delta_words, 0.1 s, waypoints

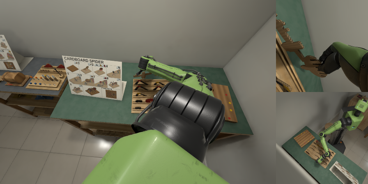R 128 600 604, 64 76 15, -23 -1 97, 2, tips 15 38 124, 24 54 126, 6 54 125, -10 42 56. Base. Head -52 58. Camera 752, 0 85 53, 100 0 0

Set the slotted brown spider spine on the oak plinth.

R left 11 up 5 away 9 tipaway 1 ccw 5 close 2t501510496i499494498m501496498r500499500 E500500
